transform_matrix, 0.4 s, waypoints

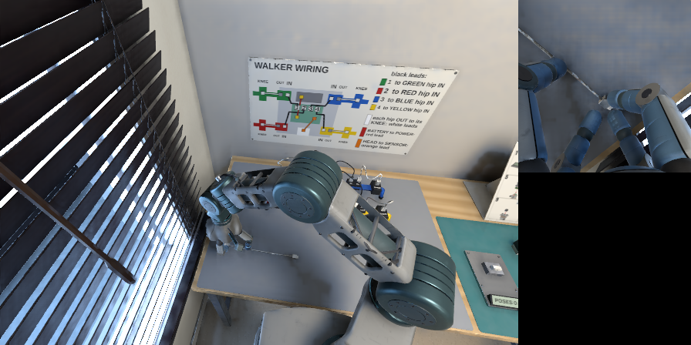R 360 355 32, 0 0 -100, 0 100 0, 70, tips 0 -70 157, 18 0 158, 0 18 157, -18 0 157. Base. Camera 17 178 805, 65 13 -75, 19 -98 0
matrix: -1.000 0.005 -0.001 0.360 0.005 1.000 0.002 0.355 0.001 0.002 -1.000 0.032; gripper: 0.070; thumb: 0.000 -0.070 0.157; index: 0.018 0.000 0.158; middle: 0.000 0.018 0.157; ring: -0.018 0.000 0.157
base: 0.000 0.000 0.000

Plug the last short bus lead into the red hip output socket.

matrix: -1.000 0.009 0.006 0.360 0.009 1.000 0.008 0.354 -0.006 0.008 -1.000 0.021; gripper: 0.069; thumb: 0.000 -0.070 0.158; ring: -0.019 0.000 0.157
